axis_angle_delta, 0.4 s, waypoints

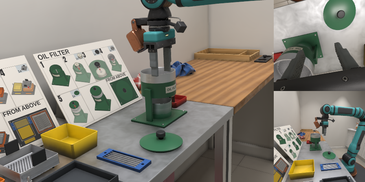R 464 53 205, 0 -1 -100, 0 100 -1, 64. Camera -23 837 401, 58 -77 -27, -81 -58 -6

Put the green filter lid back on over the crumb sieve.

position: -3.9 8.1 -7.3; rotation: 0.98 0.18 -0.06 0.6
